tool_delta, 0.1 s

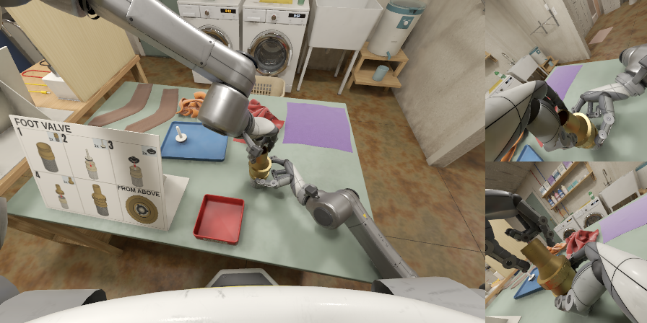R 57 515 339, -92 31 22, 23 0 97, 56, tips 13 18 134, 25 90 138, 7 92 135, -11 46 61. L 55 430 344, 1 100 0, -73 1 -68, 27, tips 14 -21 134, 16 -81 135, 6 -47 80, -11 -44 71. Camera 592, 0 80 59, 100 0 0

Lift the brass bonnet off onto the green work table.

R501500500500500500485t496543485i500492500m500468491r500499500 L500500500500500500495t501495500i500503501m500500500r500500500
